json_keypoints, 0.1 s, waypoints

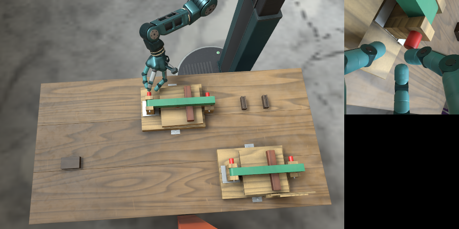R 435 301 92, 42 62 -66, 86 -4 51, 22, tips 0 -31 153, 11 6 151, -12 7 151. Base. Camera 407 794 1221, -4 -30 -95, -99 16 -1
{"arm": {"points": [384.5, 226.2, 171.5, 416.8, 301.7, 81.5, 452.7, 299.9, 102.6], "thumb": [0.0, -31.2, 153.0], "index": [11.1, 6.4, 150.8], "middle": [-11.6, 6.7, 151.0]}, "base": [0.0, 0.0, 0.000]}

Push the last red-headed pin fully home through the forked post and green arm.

{"arm": {"points": [379.5, 196.8, 191.5, 396.4, 273.2, 92.7, 463.5, 269.2, 131.5], "thumb": [0.0, -37.9, 152.4], "index": [32.5, 19.2, 152.3], "middle": [-32.6, 19.0, 152.5]}, "base": [0.1, 0.0, -0.001]}
